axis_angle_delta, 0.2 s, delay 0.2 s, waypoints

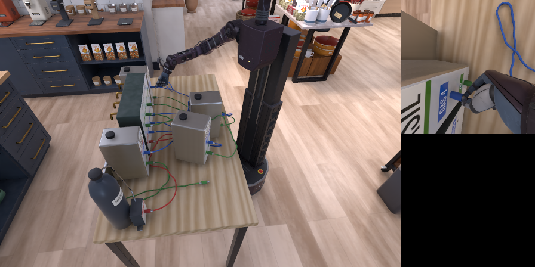R 501 -426 998, 90 31 -32, -20 -37 -91, 0, tips 10 33 104, 13 48 106, 5 38 53, -8 35 47, -18 35 42. Base. Camera 961 800 1830, -39 -58 -71, -83 56 0

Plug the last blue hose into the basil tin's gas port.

position: 0.0 0.0 0.0; rotation: 0.40 -0.88 -0.26 0.2; thumb: 0.7 2.7 -1.5; index: 0.7 -3.0 -1.8; middle: 0.0 0.0 0.0; ring: 0.0 -0.1 0.1; little: 0.1 -0.1 0.1
base: 0.0 0.0 0.0
